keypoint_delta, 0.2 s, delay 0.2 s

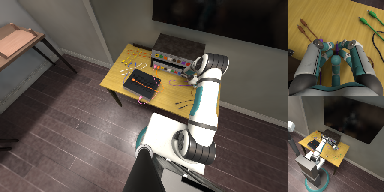R 542 843 527, 72 69 -1, -57 58 -58, 23, tips 0 -22 147, 21 -7 147, 9 13 147, 12 -17 93, -16 -5 147. Base. Camera 1637, 0 91 42, 100 0 0

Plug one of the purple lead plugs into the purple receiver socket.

R506501497502498503497503497t500500500i500500500m500500500r500500501l500499500
